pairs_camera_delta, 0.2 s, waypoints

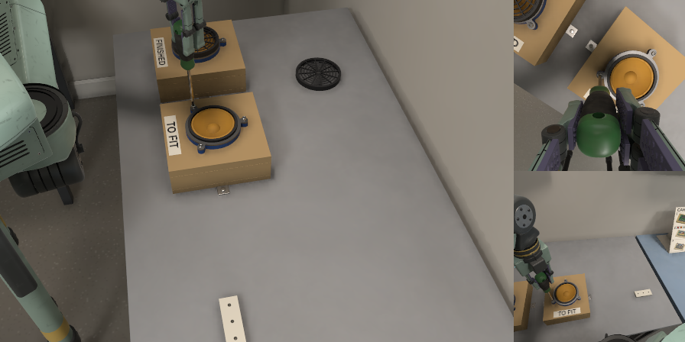R -131 -245 1003, 0 64 77, 74 52 -43, 31. Base. Camera 873, 0 -64 -77

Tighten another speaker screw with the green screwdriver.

position x=+1 y=+1 z=+2 rotation rx=-0.1 ry=+18.3 rz=+21.9 grip=-13 | base forward=+0 left=+0 turn_left=+0.0
